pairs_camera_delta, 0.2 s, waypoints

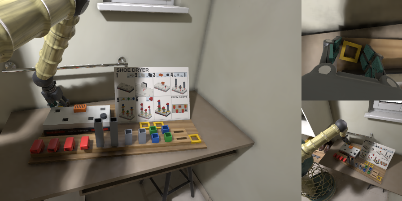R -518 32 1054, -3 60 80, 100 9 -3, 66. Camera 633, 6 -86 -51

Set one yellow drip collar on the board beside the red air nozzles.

position x=+0 y=+0 z=-1 rotation rx=+0.0 ry=+0.4 rz=+0.2 grip=-17
